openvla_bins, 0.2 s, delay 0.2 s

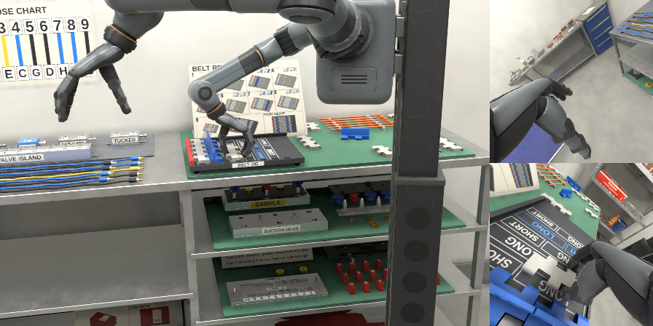R -32 -39 1873, -2 95 33, 99 -2 13, 41, tips 16 19 123, 26 76 124, 6 77 124, -15 72 121. L -294 -104 1151, 3 95 31, 98 -10 19, 96, tips 17 13 122, 29 -106 123, 6 -107 125, -18 -107 121. Base. Camera 598, -3 -95 -31

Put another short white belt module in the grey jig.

129 123 135 127 119 156 108 128 127 128 128 128 128 128 128 128 128 131 128 128 128 128 128 128 128 255 128 128 128 128 128 128 128 128 128 128 128 128 128 128 128
